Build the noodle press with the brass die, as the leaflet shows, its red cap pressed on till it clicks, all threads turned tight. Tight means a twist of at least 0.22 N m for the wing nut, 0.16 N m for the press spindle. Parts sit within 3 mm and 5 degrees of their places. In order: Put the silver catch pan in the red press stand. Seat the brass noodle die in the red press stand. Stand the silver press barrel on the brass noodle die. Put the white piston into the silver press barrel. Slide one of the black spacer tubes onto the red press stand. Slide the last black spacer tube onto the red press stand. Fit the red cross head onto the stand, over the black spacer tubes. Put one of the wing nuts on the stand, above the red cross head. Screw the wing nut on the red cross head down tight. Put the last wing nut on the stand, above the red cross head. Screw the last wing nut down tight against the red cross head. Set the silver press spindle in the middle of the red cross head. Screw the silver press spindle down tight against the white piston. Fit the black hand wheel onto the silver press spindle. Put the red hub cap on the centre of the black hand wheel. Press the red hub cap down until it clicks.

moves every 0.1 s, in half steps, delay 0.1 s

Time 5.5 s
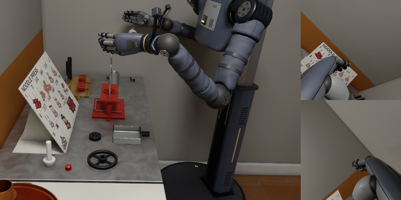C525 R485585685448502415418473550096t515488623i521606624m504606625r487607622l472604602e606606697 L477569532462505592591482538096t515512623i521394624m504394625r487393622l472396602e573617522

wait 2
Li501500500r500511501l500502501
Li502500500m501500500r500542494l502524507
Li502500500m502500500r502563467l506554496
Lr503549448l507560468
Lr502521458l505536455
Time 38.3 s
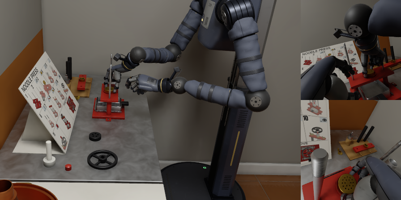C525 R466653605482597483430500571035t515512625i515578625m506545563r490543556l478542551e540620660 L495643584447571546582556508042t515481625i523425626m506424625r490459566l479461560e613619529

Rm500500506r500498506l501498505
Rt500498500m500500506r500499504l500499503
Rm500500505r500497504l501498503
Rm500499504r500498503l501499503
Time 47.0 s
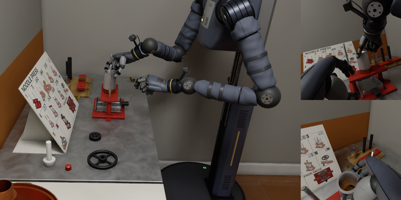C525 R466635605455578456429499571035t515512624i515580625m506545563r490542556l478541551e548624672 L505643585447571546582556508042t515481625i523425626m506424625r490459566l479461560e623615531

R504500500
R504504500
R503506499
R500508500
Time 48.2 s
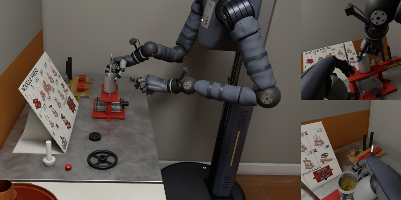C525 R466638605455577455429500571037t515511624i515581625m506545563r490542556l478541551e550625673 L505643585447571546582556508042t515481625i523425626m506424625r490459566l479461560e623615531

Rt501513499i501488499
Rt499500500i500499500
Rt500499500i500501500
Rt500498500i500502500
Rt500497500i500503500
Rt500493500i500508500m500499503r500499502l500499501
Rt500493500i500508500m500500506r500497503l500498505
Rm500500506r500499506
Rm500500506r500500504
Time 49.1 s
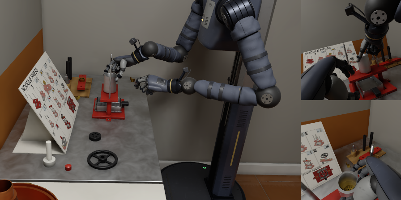C525 R466638605455577455429500571047t515504625i515589626m506544566r490541558l478540553e550625673 L505643585447571546582556508042t515481625i523425626m506424625r490459566l479461560e623615531

Rm500499505r500499503l501500502
Rm500499504r500500502l501500502
Rr500500502
Rr500500502l500500502
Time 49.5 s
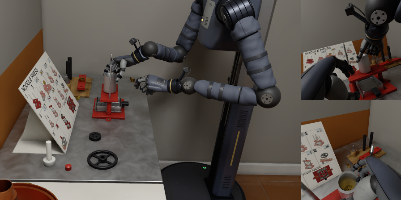C525 R466638605455577455429500571050t515502624i515591626m506543573r491540563l479539557e550625673 L505643585447571546582556508042t515481625i523425626m506424625r490459566l479461560e623615531

Rr500500502l500500502
hold
Lt500501500i500498500m500501500
Lt500508501i498491502m499511495
Lt500518501i495480501m498525479
Lt500525499i493475498m499529459
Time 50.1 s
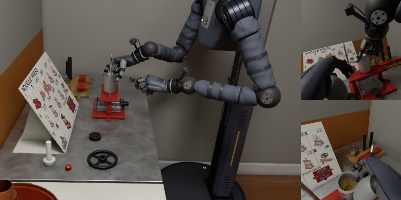C525 R466638605455577455429500571050t515502624i515591626m506543574r491540565l479539559e550625673 L505643585447571546582556508046t514486626i522418627m506432622r490459566l479461560e623615531

Lt501522497i494481496m501519461
Lm501506477
Lm501502492
Lm501500495
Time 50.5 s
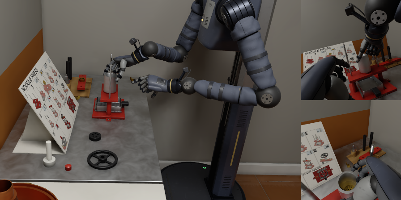C525 R466638605455577455429500571050t515502624i515591626m506543574r491540565l479539559e550625673 L505643585447571546582556508070t515511623i516395624m506457579r490459566l479461560e623615531

Li500499500m500499496
R501488498 L494502490503496499500t500488502i500514502
R501462498 L478504467505490498500t500483502i500518502
R511442496e485496490 L463504444509482495500t500485501
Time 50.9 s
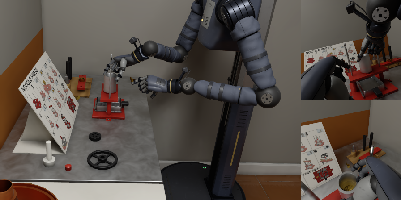C525 R467635605455577455429500571050t515502624i515591626m506543574r491540565l479539559e549625672 L503643582446571545582556512055t515502625i515407626m506456575r490459566l479461560e622616532

R529434492e492498485 L451506427512476493500t500490500i500511500
R554446495500504500500e511504487 L446506418512472493500t500490500i500511500
R578468509500506500500e535510501 L444506415512470493500t500488500i500511500
R587484531499508502500e551514523 L444506415515470492500t500490499i500507499m500500499l500500499
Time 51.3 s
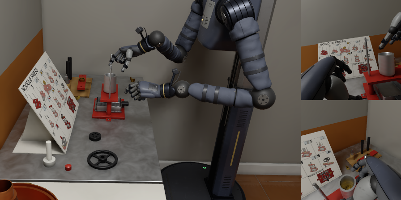C525 R477624605454577456431500572050t515502624i515591626m506543574r491540565l479539559e551625671 L492645565441570541581549533034t515487625i515422626m506456575r490459566l479461560e617619534

R577490557499512502500e556512541 L443506416515470492500t500501500i500502500m500500499l500499500
R558490577499514502500e551506554 L441508416515468492500t500498500i500501500m500501500l500499500
R539490588499514502500e543500563 L440508413515468492500t500488498i501513498m500500499r500500499l500500499
R520490592499514502500e533494565 L442508414515468492500t500498500i500501500m500500501r500501500l500501500
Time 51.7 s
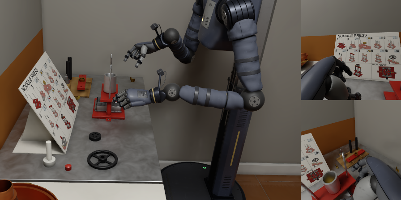C525 R490622617449576459437500577050t515502624i515591626m506543574r491540565l479539559e560627678 L481646549437569537575540553028t515484625i516425625m506457574r490459566l479460559e610622536

R500492587499514502500e522490560 L442506414513468491500t499501500
R485492577499512502500e510488552 L442506414513468491500m500500501r500500501l500500501
R475494566499508502500e502488546 L441506416515468492500e428512507
R469494554500506500500e495488538 L441506416515468492500e425506494
